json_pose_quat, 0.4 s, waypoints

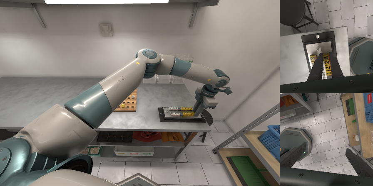R 338 -499 238, 0 0 -100, 0 -100 0, 128. L 618 -144 55, 0 0 -100, -92 -39 0, 20. Base. Head 24 41. Camera 131 31 550, 69 31 -66, 41 -91 0
{"right": {"position": [0.338, -0.499, 0.238], "rotation": [0.001, -1.000, 0.000, 0.001], "gripper": 0.128}, "left": {"position": [0.618, -0.144, 0.055], "rotation": [0.001, -0.834, 0.551, 0.001], "gripper": 0.020}, "base": [0.000, 0.000, 0.000], "head": [0.420, 0.713]}

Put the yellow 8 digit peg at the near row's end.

{"right": {"position": [0.338, -0.499, 0.237], "rotation": [0.001, -1.000, 0.000, 0.000]}, "left": {"position": [0.617, -0.144, 0.044], "rotation": [-0.001, -0.834, 0.551, -0.002], "gripper": 0.033}, "head": [0.417, 0.713]}
